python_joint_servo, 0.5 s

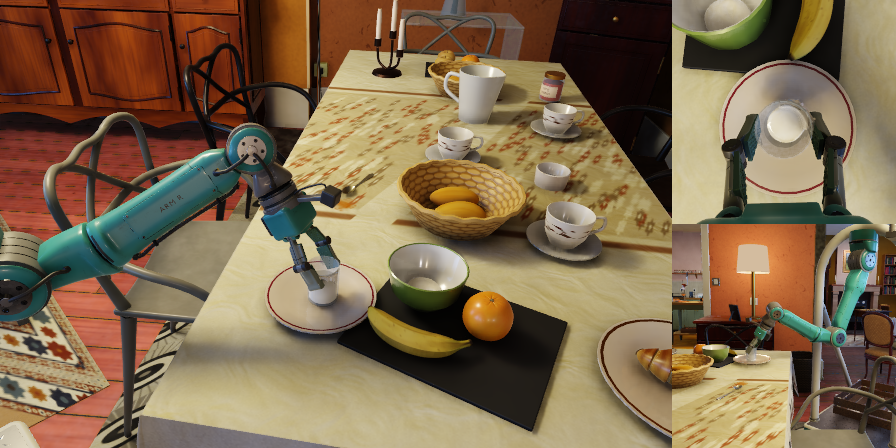R joints 24 17 101 -22 -94 39, 829 -331 63, 18 -49 -85, -94 -35 0, 53. Camera 347 -816 595, 61 58 -54, 70 -72 2
arm.servo_j([0.425, 0.292, 1.765, -0.381, -1.644, 0.684])
arm.gripper.move(0.053)

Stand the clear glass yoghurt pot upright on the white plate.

arm.servo_j([0.426, 0.290, 1.765, -0.382, -1.641, 0.684])
arm.gripper.move(0.083)
